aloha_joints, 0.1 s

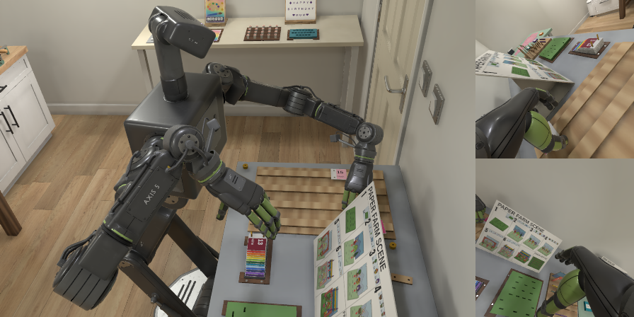R joints 120 86 -69 137 100 -100 51, 301 -308 420, 0 0 -100, 100 0 0, 96, tips 15 -12 123, 21 106 124, 4 106 125, -13 107 122, -28 104 102. L joints 56 35 -60 77 95 -76 -67, 496 132 93, 0 -1 -100, 13 99 -1, 61, tips 15 -9 124, 24 -85 125, 6 -85 125, -10 -40 66, -21 -39 59. Torso joints 472. Base. Camera 506 -874 1069, -27 73 -63, 95 30 -7
[0.978, 0.603, -1.039, 1.336, 1.661, -1.325, -1.176, 0.63, 0.015, -0.009, 0.124, 0.024, -0.085, 0.125, 0.006, -0.085, 0.125, -0.010, -0.040, 0.066, -0.021, -0.039, 0.059, 2.096, 1.505, -1.211, 2.387, 1.741, -1.740, 0.895, 1.00, 0.015, -0.012, 0.123, 0.021, 0.106, 0.124, 0.004, 0.106, 0.125, -0.013, 0.107, 0.122, -0.028, 0.104, 0.102, 0.472, 0.000, 0.000, 0.000]

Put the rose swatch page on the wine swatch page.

[1.010, 0.542, -1.028, 1.205, 1.630, -1.288, -1.136, 0.67, 0.015, -0.007, 0.124, 0.024, -0.086, 0.125, 0.006, -0.087, 0.125, -0.010, -0.040, 0.065, -0.021, -0.039, 0.059, 2.095, 1.505, -1.212, 2.386, 1.740, -1.740, 0.894, 1.00, 0.015, -0.012, 0.123, 0.021, 0.106, 0.124, 0.004, 0.106, 0.125, -0.013, 0.107, 0.122, -0.028, 0.104, 0.102, 0.472, 0.000, 0.000, 0.000]
